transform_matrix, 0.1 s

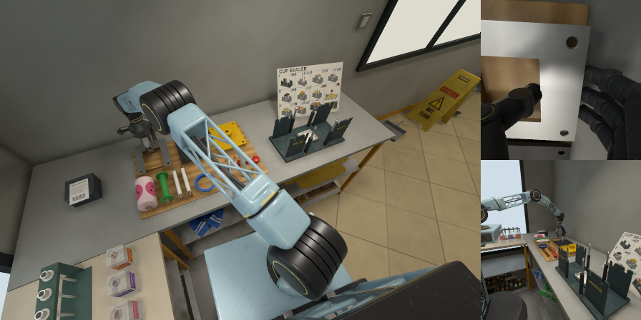R 858 406 60, 0 0 -100, 100 7 0, 46, tips 0 -36 175, 30 34 178, 0 34 178, -30 34 178. Base. Head -19 53. Camera 11 180 887, 57 -20 -80, -33 -94 0
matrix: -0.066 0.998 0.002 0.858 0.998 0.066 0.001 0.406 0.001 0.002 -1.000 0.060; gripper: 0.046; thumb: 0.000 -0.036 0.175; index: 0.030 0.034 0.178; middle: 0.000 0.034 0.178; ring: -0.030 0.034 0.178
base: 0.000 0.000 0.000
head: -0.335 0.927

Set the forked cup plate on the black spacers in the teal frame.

matrix: -0.066 0.998 -0.004 0.857 0.998 0.066 0.000 0.398 0.000 -0.004 -1.000 0.113; gripper: 0.031; thumb: 0.000 -0.012 0.168; index: 0.030 0.021 0.175; middle: 0.000 0.021 0.175; ring: -0.030 0.021 0.175
